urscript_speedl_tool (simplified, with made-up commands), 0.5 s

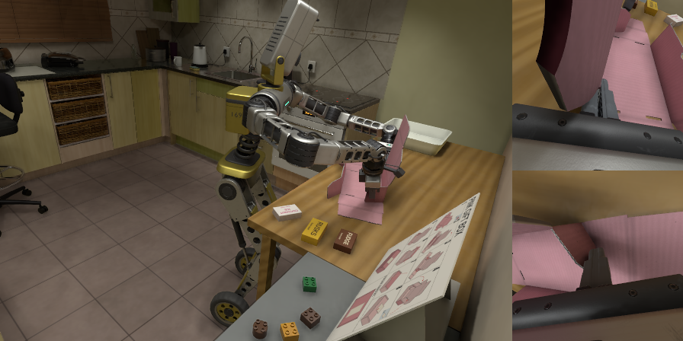R 463 564 1009, 28 92 26, -24 33 -91, 0. L 596 554 1249, -29 45 -84, -95 -1 32, 3. Base. Camera 611, 3 44 90, 100 -7 0

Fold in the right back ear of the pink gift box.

right: speedl(in_tool([-0.015, -0.096, 0.029, -0.29, 0.13, -0.04]), a=5)
right: rq_move(255)
left: speedl(in_tool([0.000, 0.000, 0.000, 0.00, 0.00, 0.00]), a=5)
left: rq_move(254)
set_base([0.000, 0.000, 0.000])
